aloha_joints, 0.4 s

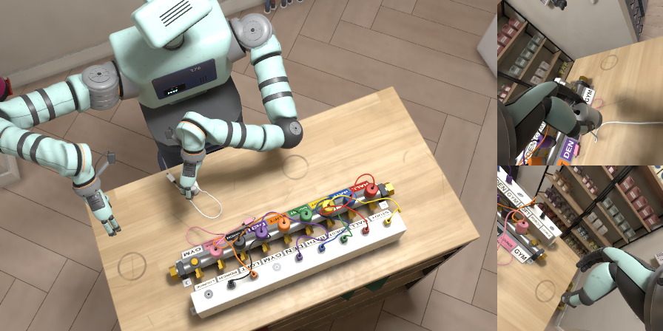R joints 104 101 -72 123 -115 87 -157, 442 -311 275, 0 0 -100, 100 0 0, 53, tips 13 6 104, 20 72 105, 6 72 105. L joints 78 14 -47 113 95 -134 108, 391 -97 163, -1 2 -100, -84 53 2, 27, tips 12 -18 104, 20 -57 106, 5 -58 105. Torso joints 255. Base. Camera 974 -88 1572, -38 11 -92, 37 93 -4
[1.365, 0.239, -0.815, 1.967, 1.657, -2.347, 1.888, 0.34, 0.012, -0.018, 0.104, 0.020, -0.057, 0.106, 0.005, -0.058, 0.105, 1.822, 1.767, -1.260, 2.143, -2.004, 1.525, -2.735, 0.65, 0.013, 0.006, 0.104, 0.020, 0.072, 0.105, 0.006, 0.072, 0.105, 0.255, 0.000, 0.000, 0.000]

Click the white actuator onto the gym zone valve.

[1.561, 0.208, -0.879, 1.547, 1.494, -1.953, 1.546, 0.15, 0.015, -0.046, 0.094, 0.018, -0.043, 0.101, 0.005, -0.045, 0.100, 1.821, 1.766, -1.260, 2.145, -2.004, 1.524, -2.733, 0.66, 0.013, 0.006, 0.104, 0.020, 0.072, 0.105, 0.006, 0.072, 0.105, 0.256, 0.000, 0.000, 0.000]
